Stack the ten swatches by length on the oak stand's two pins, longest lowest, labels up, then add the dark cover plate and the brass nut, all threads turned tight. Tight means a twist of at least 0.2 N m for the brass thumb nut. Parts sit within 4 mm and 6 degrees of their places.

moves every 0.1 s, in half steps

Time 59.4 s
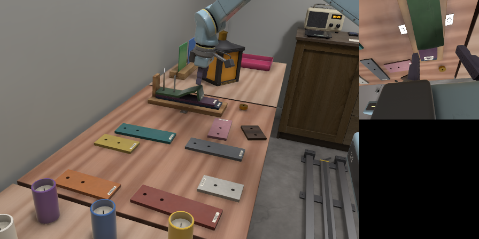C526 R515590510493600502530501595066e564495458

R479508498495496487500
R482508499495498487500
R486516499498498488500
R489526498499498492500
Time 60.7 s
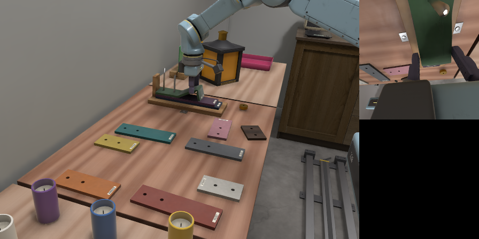C526 R510598510505600498528500596055e556508458

hold
R500500502
hold
hold
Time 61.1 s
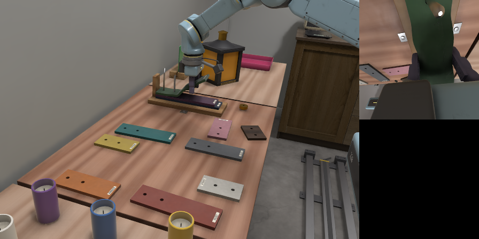C526 R510598511505600498528500596052e556508459

hold
hold
hold
R502504500501500508500
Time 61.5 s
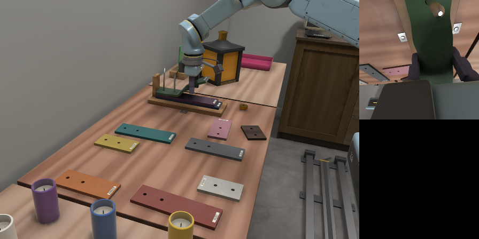C526 R510598511505600499528500596052e556508459

R504506497505502515500
R506510497506504523500
R501514496509506527500
R502516498510506531500
